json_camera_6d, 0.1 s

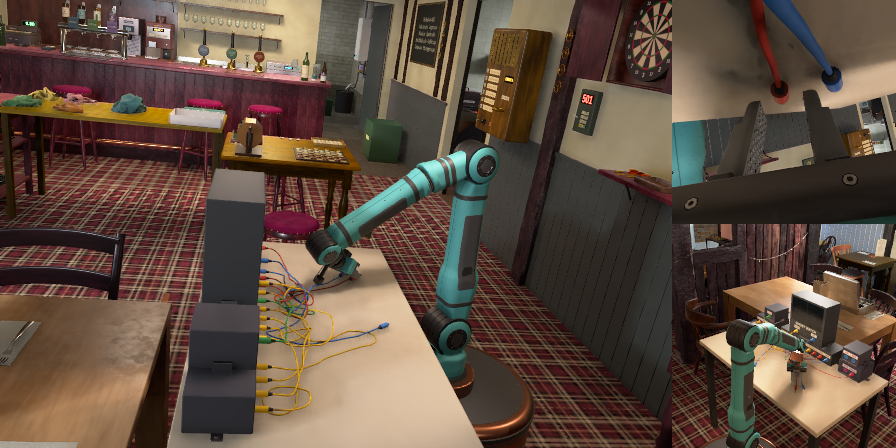R 51 161 1867, 40 42 82, -80 -28 53, 31. Camera 767, 12 -94 -32
{"arm": {"position": [0.051, 0.161, 1.867], "rotation": [-0.451, 0.865, -0.220, -0.798, -0.281, 0.532], "gripper": 0.031}}

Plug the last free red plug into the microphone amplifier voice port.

{"arm": {"position": [0.050, 0.170, 1.872], "rotation": [-0.440, 0.877, -0.194, -0.795, -0.280, 0.538], "gripper": 0.031}}
